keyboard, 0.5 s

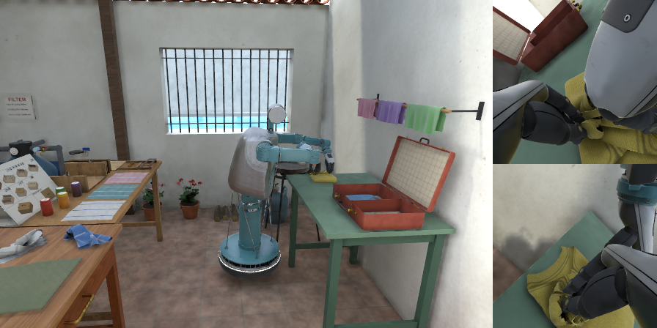R 503 645 2050, 0 100 0, 99 0 10, 1, tips 14 36 125, 21 51 126, 4 53 125. L 604 640 2032, 0 100 1, -30 -1 96, 0, tips 17 -47 124, 23 -61 126, 6 -44 124. Base. Camera 682, 0 27 96, 100 0 0

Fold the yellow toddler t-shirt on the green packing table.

R> d4 f2 q1 x1 L> d3 f3 w13 k1
